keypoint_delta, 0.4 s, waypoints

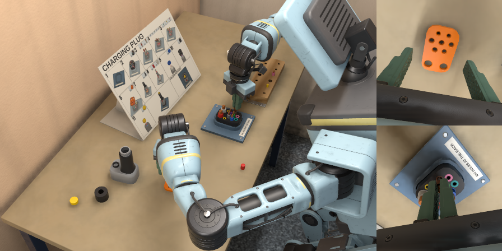R 172 1005 1091, 1 100 1, 58 0 -82, 5. L -43 1046 821, 0 100 1, -96 0 26, 76. Base. Camera 1091, 0 71 70, 100 0 0

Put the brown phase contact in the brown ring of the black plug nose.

R500516500503500496497500504 L500500500501499500500499500 B500501500
